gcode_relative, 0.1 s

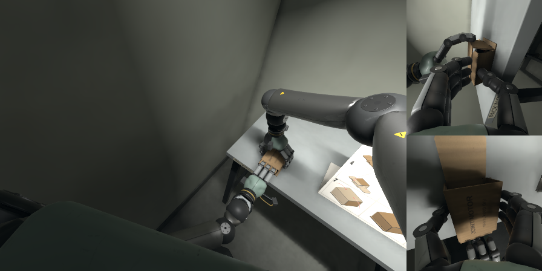R 596 -179 37, -13 -28 -95, -40 -87 30, 94, tips 0 -57 145, 23 55 147, 0 55 147, -23 55 147. L 516 -144 47, 90 -41 -14, -13 6 -99, 11, tips 0 16 145, 23 -13 146, 0 -13 146, -23 -13 146. Base. Camera 128 21 687, 60 18 -78, 28 -96 0

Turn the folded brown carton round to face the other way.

T1 G91 G1 X0.0 Y0.0 Z0.0 A0.0 B0.0 C0.0 S94.2
T2 G91 G1 X0.0 Y0.4 Z0.1
